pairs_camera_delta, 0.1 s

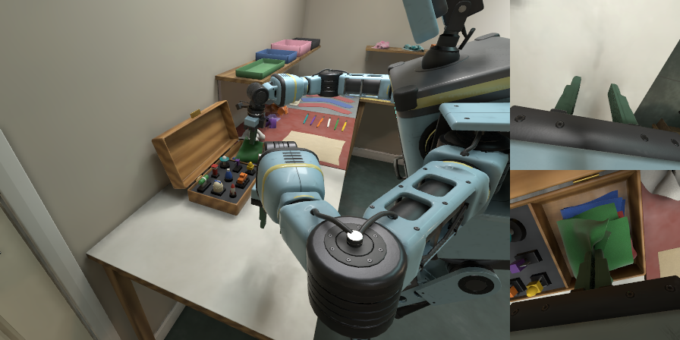R -10 -126 1082, -10 80 59, 39 -51 76, 3. L 47 146 657, -3 84 54, 94 21 -28, 43. Base. Camera 1374, 3 -84 -55

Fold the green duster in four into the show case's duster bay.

R: position x=+7 y=-2 z=+16 rotation rx=+0.7 ry=+0.0 rz=-0.1 grip=+3 | L: position x=+0 y=+0 z=+0 rotation rx=-0.1 ry=+0.0 rz=+0.1 | base forward=+0 left=+0 turn_left=+0.0
